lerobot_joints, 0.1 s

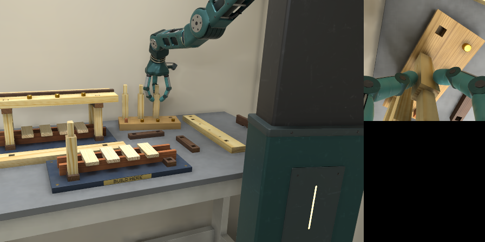R joints -27 45 37 -20 -47 -147, 616 238 112, 0 0 -100, -100 -5 0, 23, tips 0 -18 151, 18 11 152, -17 10 152. Torso joints 812. Base. Camera -749 392 425, 94 -18 -28, -18 -98 5
{"j1.pos": -26.7, "j2.pos": 45.2, "j3.pos": 37.4, "j4.pos": -20.5, "j5.pos": -47.1, "j6.pos": -147.1, "grip.pos": 15, "thumb_x.pos": 0.0, "thumb_y.pos": -17.9, "thumb_z.pos": 151.2, "index_x.pos": 18.4, "index_y.pos": 10.6, "index_z.pos": 152.1, "middle_x.pos": -17.0, "middle_y.pos": 9.8, "middle_z.pos": 152.1, "t1.pos": 812.2, "forward.pos": 0.0, "left.pos": 0.0, "turn_left.pos": 0.0}

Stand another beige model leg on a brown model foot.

{"j1.pos": -26.7, "j2.pos": 43.5, "j3.pos": 45.0, "j4.pos": -18.9, "j5.pos": -52.6, "j6.pos": -149.7, "grip.pos": 5, "thumb_x.pos": 0.0, "thumb_y.pos": -10.5, "thumb_z.pos": 148.0, "index_x.pos": 4.4, "index_y.pos": 3.2, "index_z.pos": 145.0, "middle_x.pos": -3.0, "middle_y.pos": 2.8, "middle_z.pos": 145.1, "t1.pos": 812.2, "forward.pos": -0.1, "left.pos": 0.0, "turn_left.pos": 0.0}
